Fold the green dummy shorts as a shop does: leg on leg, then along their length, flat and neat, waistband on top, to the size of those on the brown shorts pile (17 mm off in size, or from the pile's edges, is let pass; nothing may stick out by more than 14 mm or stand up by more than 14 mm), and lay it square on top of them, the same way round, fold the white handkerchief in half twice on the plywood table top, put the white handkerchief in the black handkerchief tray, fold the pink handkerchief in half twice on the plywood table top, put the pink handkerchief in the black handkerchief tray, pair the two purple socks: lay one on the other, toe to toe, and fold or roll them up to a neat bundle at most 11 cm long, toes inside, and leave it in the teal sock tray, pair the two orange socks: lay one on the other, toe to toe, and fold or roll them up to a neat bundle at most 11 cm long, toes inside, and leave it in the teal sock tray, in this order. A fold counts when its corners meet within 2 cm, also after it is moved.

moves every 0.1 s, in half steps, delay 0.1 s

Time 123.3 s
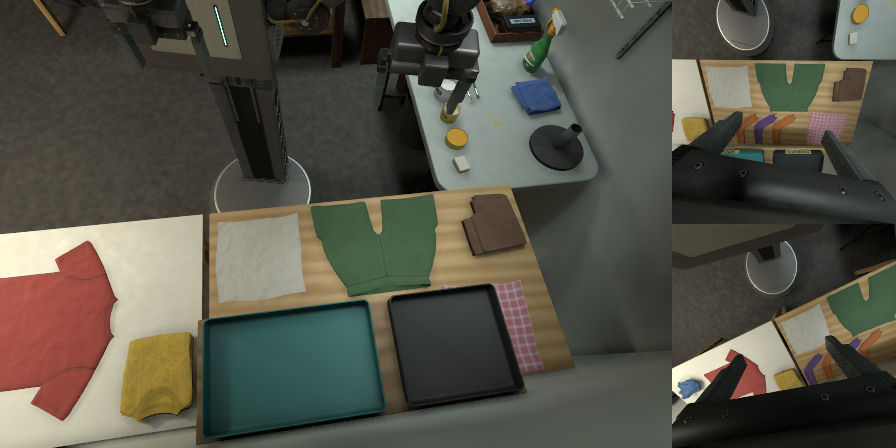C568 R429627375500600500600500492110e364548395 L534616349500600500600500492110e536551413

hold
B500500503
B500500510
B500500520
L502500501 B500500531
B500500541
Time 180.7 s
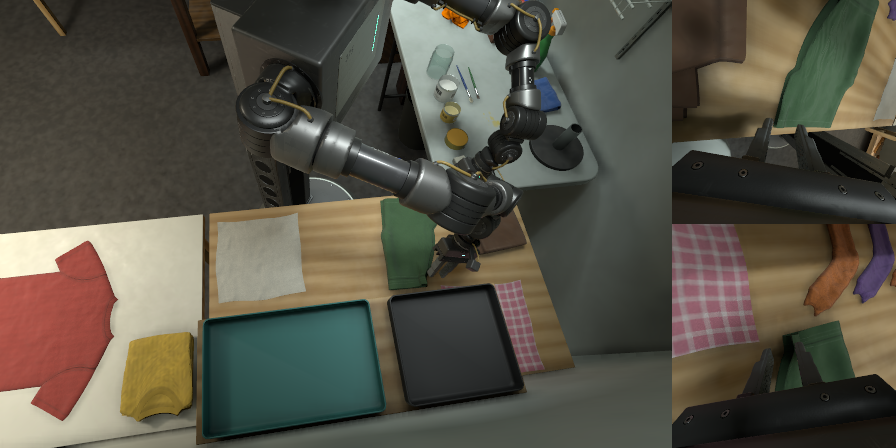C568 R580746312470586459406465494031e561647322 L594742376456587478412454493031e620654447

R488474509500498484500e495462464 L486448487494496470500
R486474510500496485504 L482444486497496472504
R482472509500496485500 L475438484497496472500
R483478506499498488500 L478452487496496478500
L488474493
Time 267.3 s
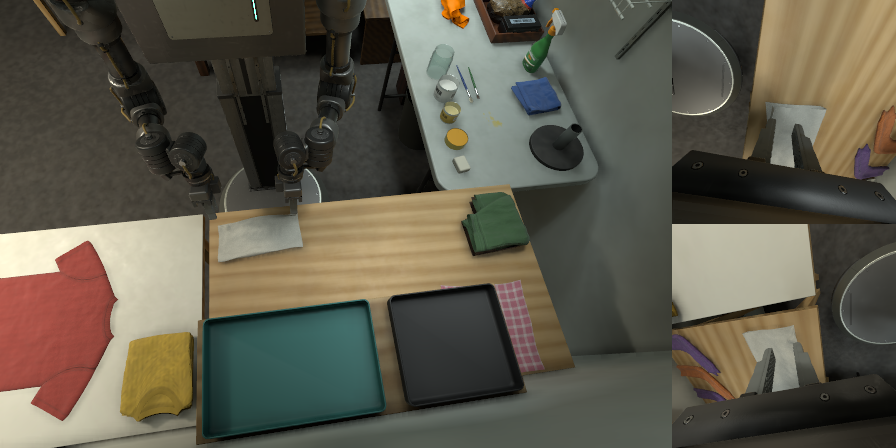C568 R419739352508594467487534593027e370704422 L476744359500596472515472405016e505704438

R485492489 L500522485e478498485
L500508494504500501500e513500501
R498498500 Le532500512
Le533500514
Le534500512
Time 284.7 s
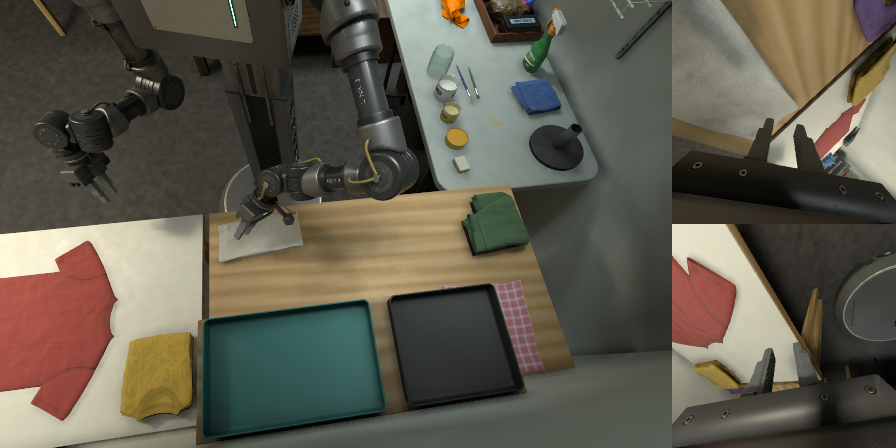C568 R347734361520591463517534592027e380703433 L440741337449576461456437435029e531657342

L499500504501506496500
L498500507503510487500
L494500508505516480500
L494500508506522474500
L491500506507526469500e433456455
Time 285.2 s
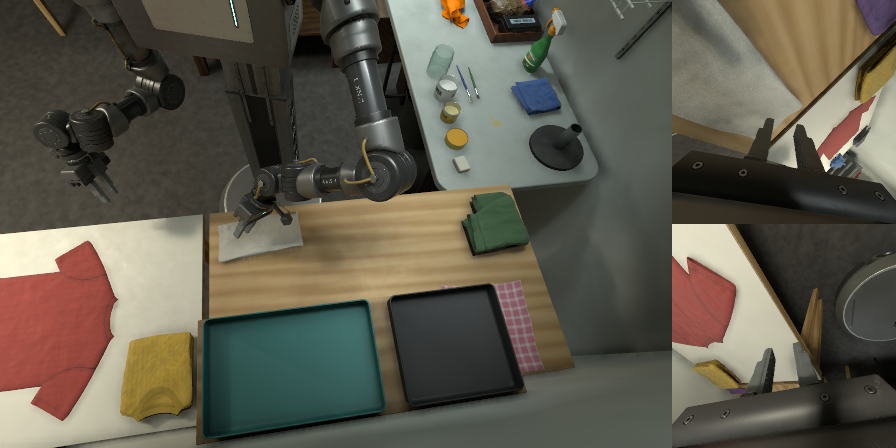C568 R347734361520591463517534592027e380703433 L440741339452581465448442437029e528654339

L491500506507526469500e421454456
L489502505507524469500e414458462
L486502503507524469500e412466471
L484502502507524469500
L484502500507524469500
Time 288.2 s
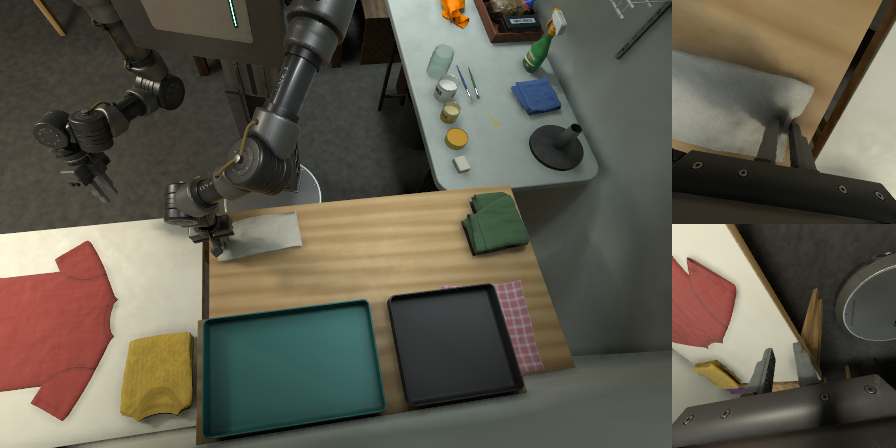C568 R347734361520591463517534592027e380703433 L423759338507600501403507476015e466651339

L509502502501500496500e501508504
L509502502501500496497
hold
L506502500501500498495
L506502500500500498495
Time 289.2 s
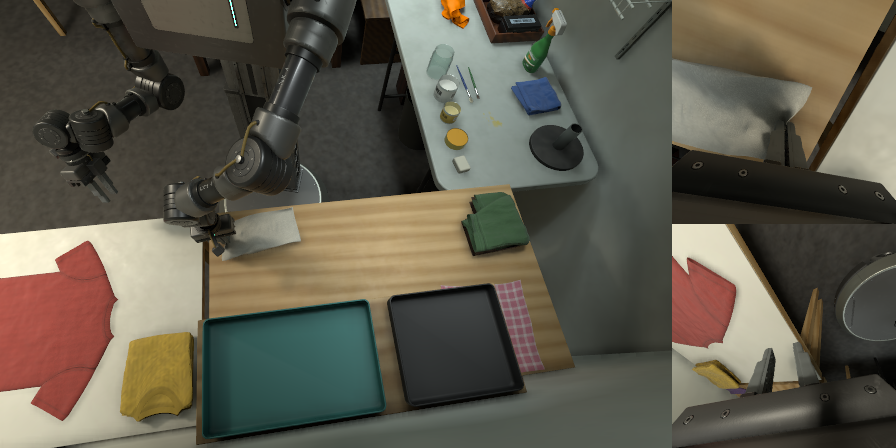C568 R347734361520591463517534592027e380704434 L425759339510599502403510477002e466652340

L509484502499500511500
L513468501496500517500
L515458502494500524500
L519454503492500527500
L520458507494500526500
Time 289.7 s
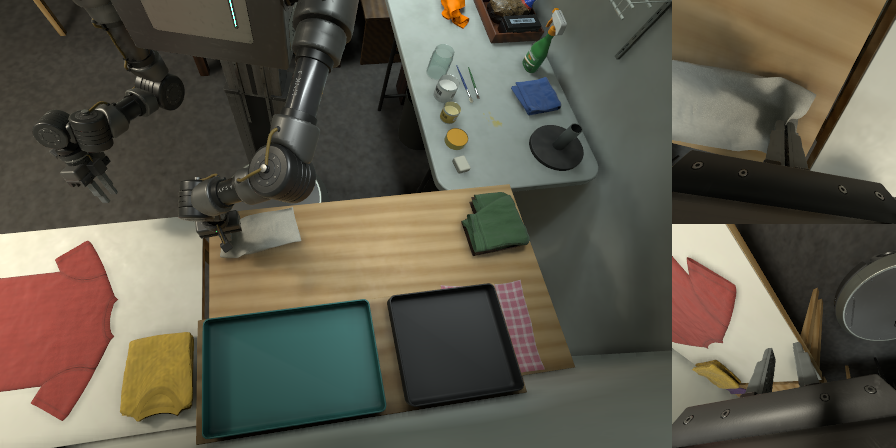C568 R347734361520591463517534592027e380704433 L428752339497600499403496477002e478649334

L522460507495500522500
L525462508497500519500
L529464509496500517500
L531466509496500516500
L529472507497500513500
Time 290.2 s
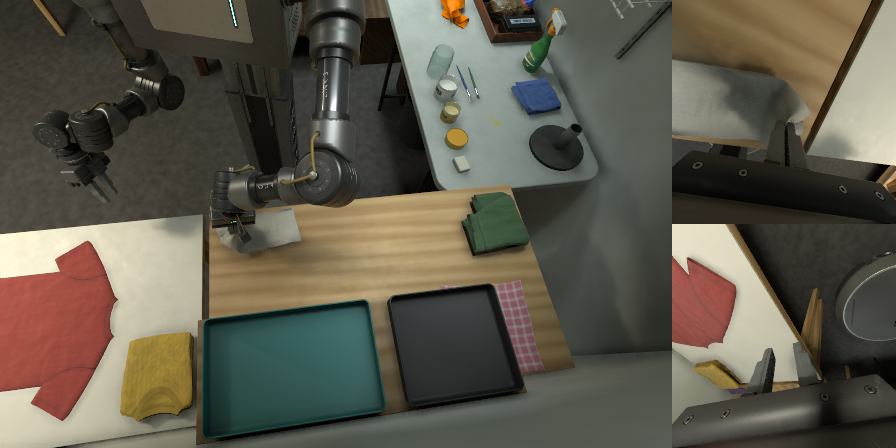C568 R347734361520591463517534592027e380704433 L435742341479598495405478477002e500645330

L524482506499500511500
L513492503
hold
hold
hold
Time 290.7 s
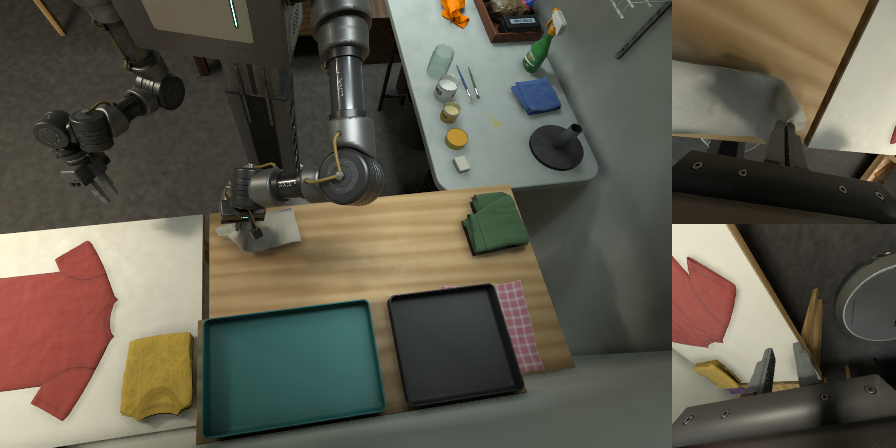C568 R347734361520591463517534592027e380704433 L439739342473596494407472477002e511643330

hold
L494504500500500498500
L487510497500500494500
L476516494503500489500
L471522491504500484500
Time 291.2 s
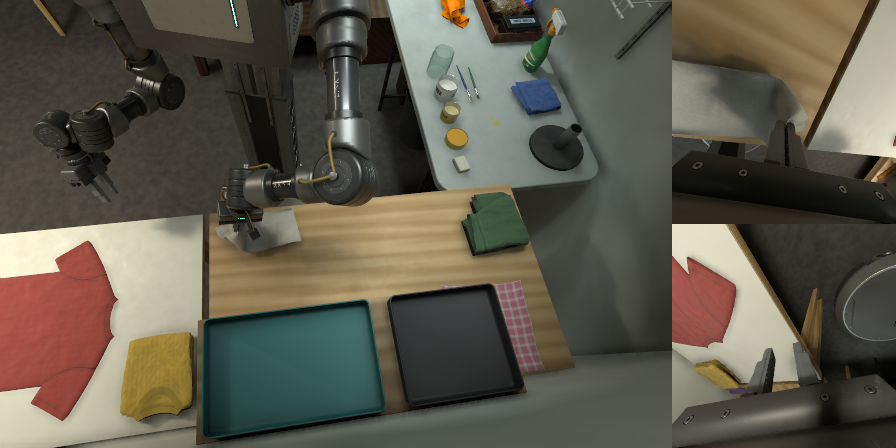C568 R347734361520591463517534592027e380704434 L437740341476597494406475477002e508644330

L468524490504500484500e423502499
L471526491504500484500
L473526490502500485500
L474528494502500485500
L473530492502500485500
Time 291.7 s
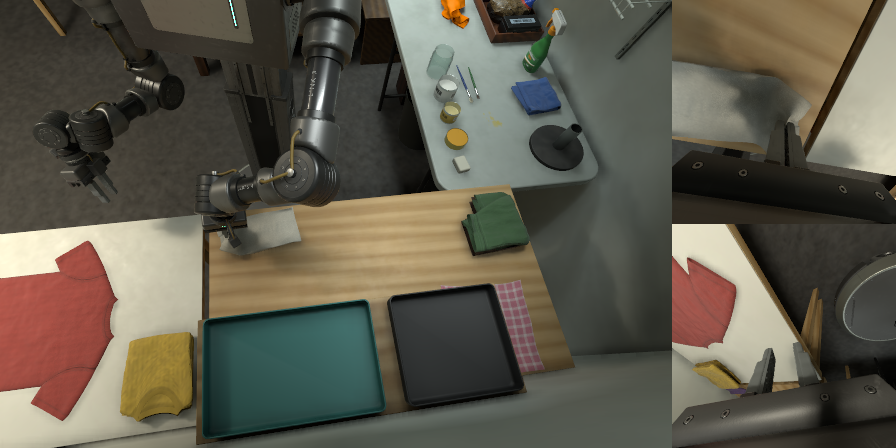C568 R347734361520591463517534592027e380704434 L429747339489599497403488477002e490645330

L473532492502500485500
L476534494503500487500
L480534495505500486500
L489530497503500487500
L494522500501500489500
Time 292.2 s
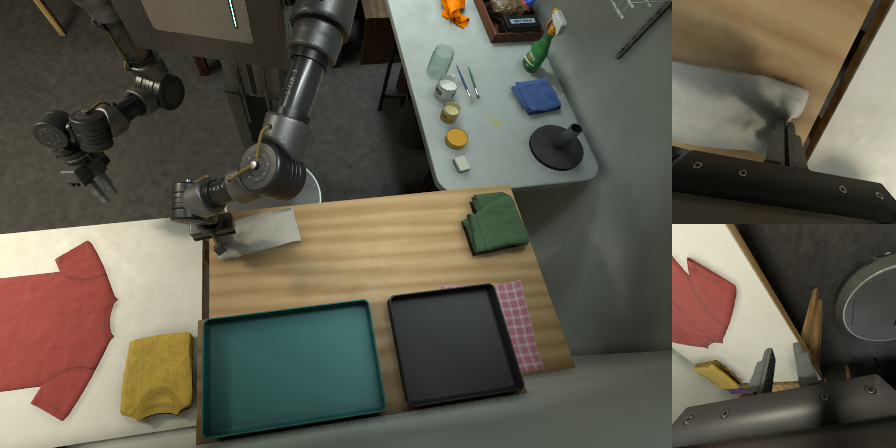C568 R347734361520591463517534592027e380704434 L423755338501600501403502476002e474649336

L498512499
hold
hold
hold
hold
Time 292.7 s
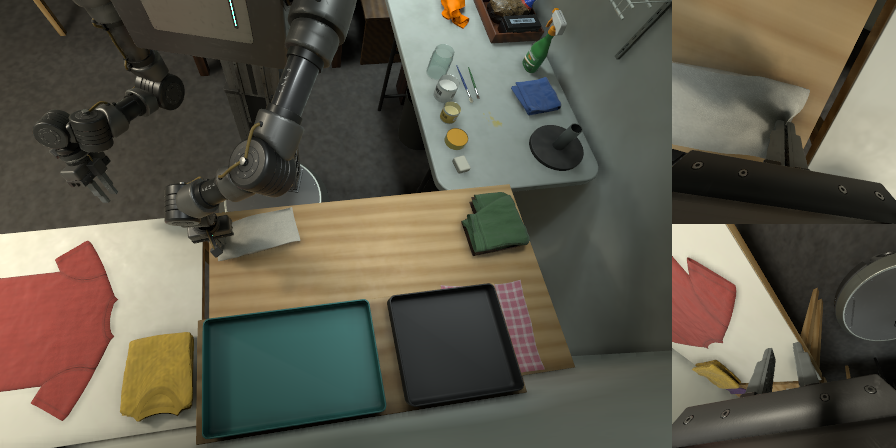C568 R347734361520591463517534592027e380704434 L423757337505600501403505477002e468651339

L496500499500500500508
L492498500500500500518
L489498499
L491498498500500500520
L491498496
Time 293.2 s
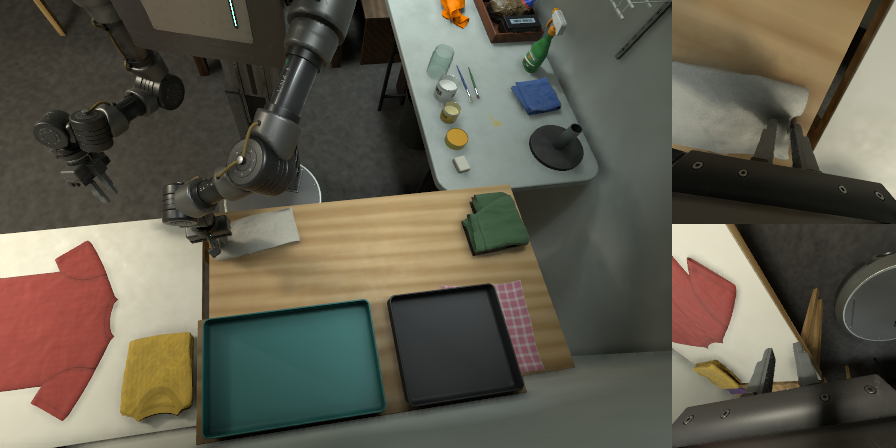C568 R347734361520591463517534592027e380704434 L421757337505600501403505477027e467651339

L491496498
L494486500500500502500
L498474500499500504500
L500466500498500507500
L502466500498500509500
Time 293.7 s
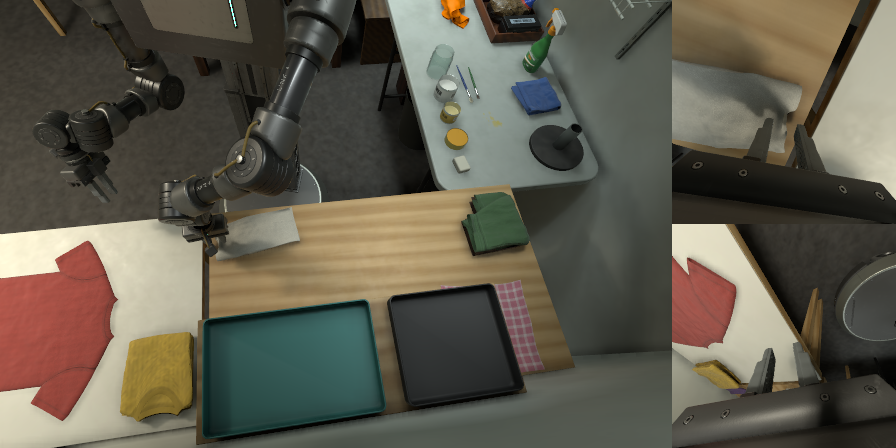C568 R347734361520591463517534592027e380704434 L420754337503600500403503477030e467650338

L506468500496500516500
L511470501494500524500
L515470502493500529500
L516472504495500528500e586488480
L509480504496500517500
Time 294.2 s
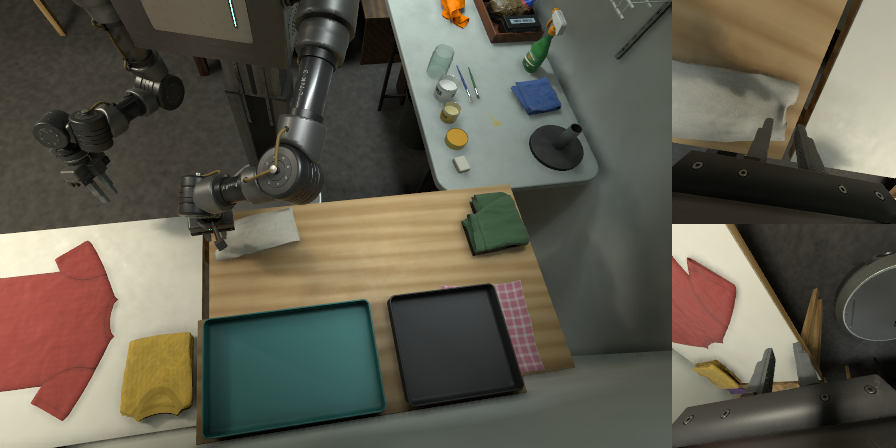C568 R347734361520591463517534592027e380704434 L422746337485599496404485477030e483646332

hold
hold
hold
hold
L498514507502498493503
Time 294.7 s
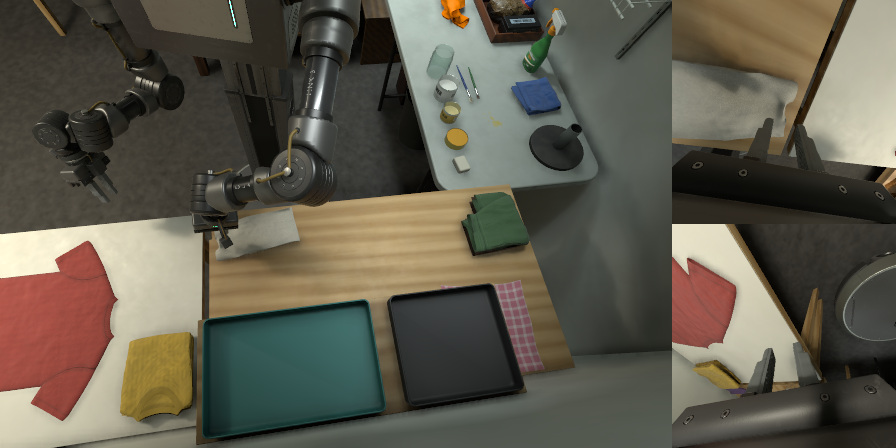C568 R347734361520591463517534592027e380704433 L423744337480598495405480477030e489645330

L495528512506496484506
L491534515507496478500
L488532511506496476503
L492530510507494478500
L498526507505494480500
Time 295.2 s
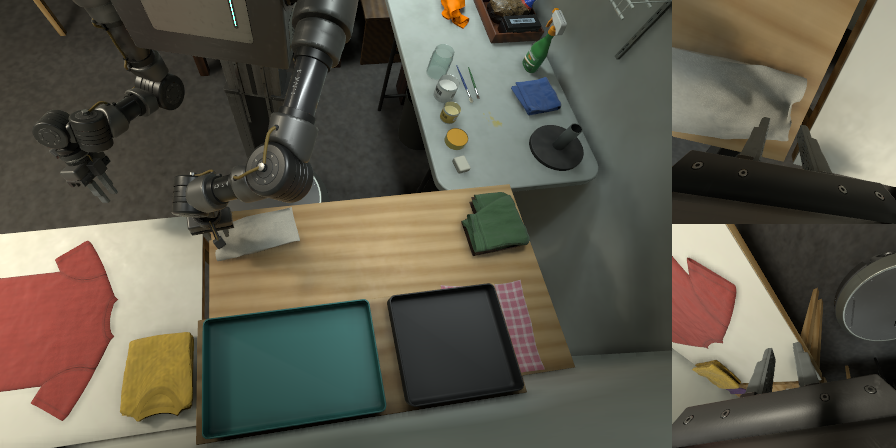C568 R347734361520591463517534592027e380704434 L421751340495600499404495474039e477648334

L501524504503496487500
L500522502500500494500
L500520500
L500518498
L500514500
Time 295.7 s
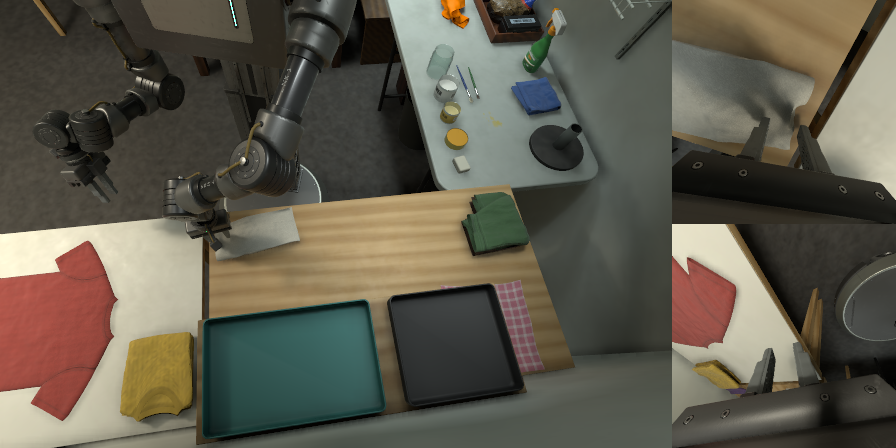C568 R347734361520591463517534592027e380704434 L421757341503600501404504472039e468651339

L500510500
L500508500
L500506500
hold
hold
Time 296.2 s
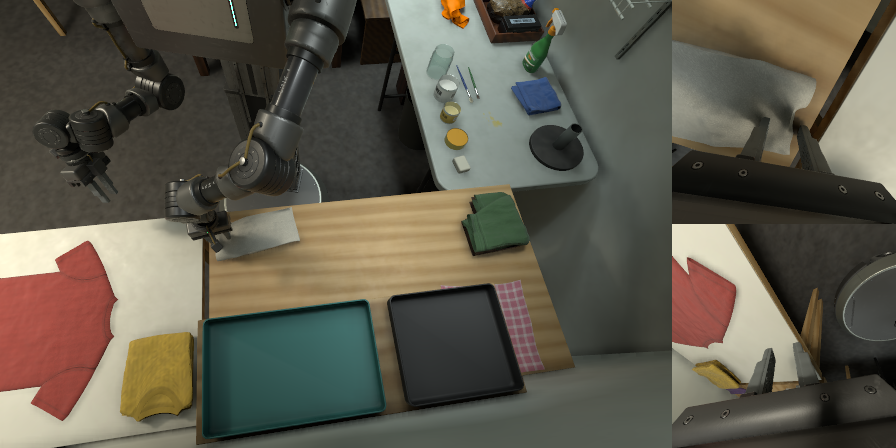C568 R347734361520591463517534592027e380704433 L421759341503600501404503472039e468653340

L502502501500500500496
L504502501502500500492
L507502502501500498500
L506502500500500498496
L507502502500500498500
L507502502501500498496
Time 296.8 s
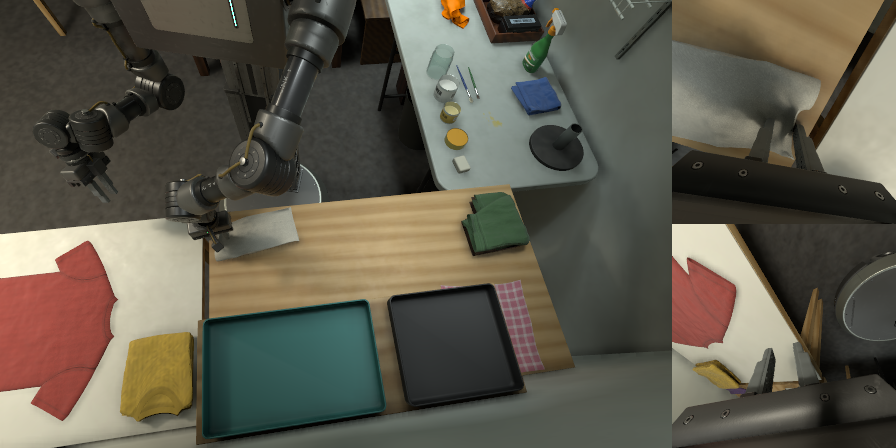C568 R347734361520591463517534592027e380704433 L421759341504600501404504472027e468653340

L509502502
L506502500501500498496
L509502502
L507502502500500498495
L509502502
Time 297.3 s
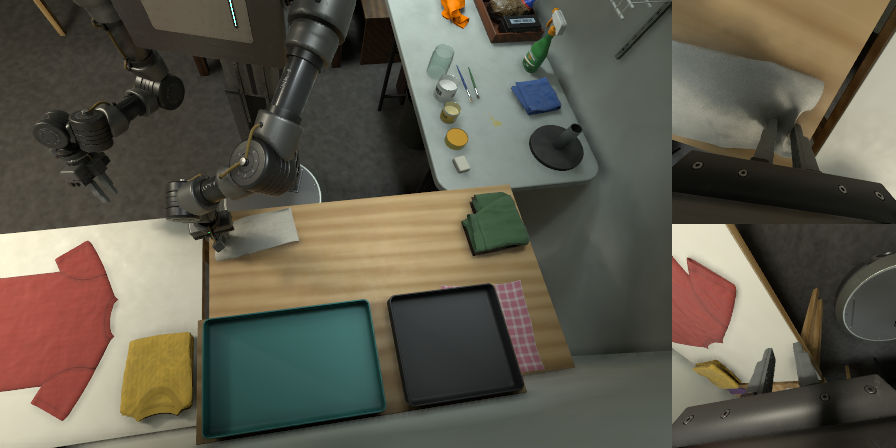C568 R347734361520591463517534592027e380704433 L423759341505600502404506472015e468653340

L506502500
hold
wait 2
L502502501500500500497
L504502501500500500504
L506502500
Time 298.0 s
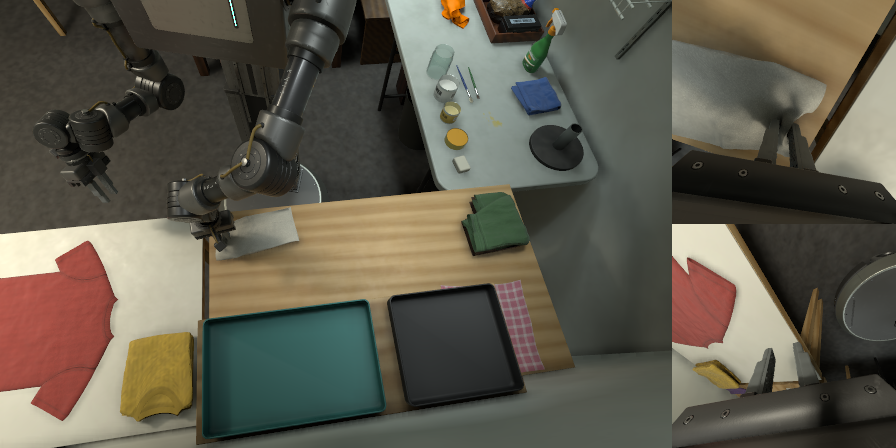C568 R347734361520591463517534592027e380704433 L424759342506600501404506472015e469653339

L504502501500500500504
L506502500
L504502501
hold
hold
